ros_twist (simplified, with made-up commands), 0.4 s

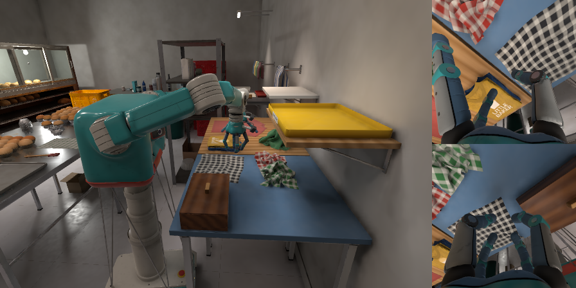R 467 -40 183, -1 0 -100, -100 1 1, 39, tips 0 -26 123, 26 0 123, 0 26 124, -26 0 123. L 532 235 154, -1 0 -100, -18 -98 0, 38, tips 0 26 123, 96 0 109, 0 -26 123, -96 0 109. Base. Camera 327 -928 567, 6 92 -38, 100 -7 -2

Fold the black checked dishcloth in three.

right_twist: {linear: {x: 0.003, y: -0.002, z: 0.000}, angular: {x: 0.00, y: 0.00, z: 0.00}}
right_gripper: {position: 0.043}
right_thumb: {thumb_x: 0.000, thumb_y: -0.008, thumb_z: 0.002}
right_index: {index_x: 0.015, index_y: 0.000, index_z: 0.006}
right_middle: {middle_x: 0.000, middle_y: 0.005, middle_z: 0.003}
right_ring: {ring_x: -0.016, ring_y: 0.000, ring_z: 0.005}
left_twist: {linear: {x: 0.003, y: -0.001, z: 0.002}, angular: {x: 0.00, y: 0.00, z: 0.00}}
left_gripper: {position: 0.038}
left_thumb: {thumb_x: 0.000, thumb_y: 0.000, thumb_z: 0.000}
left_index: {index_x: 0.000, index_y: 0.000, index_z: 0.000}
left_middle: {middle_x: 0.000, middle_y: 0.000, middle_z: 0.000}
left_ring: {ring_x: 0.000, ring_y: 0.000, ring_z: 0.000}
cmd_vel: {linear: {x: 0.000, y: 0.000}, angular: {z: 0.000}}
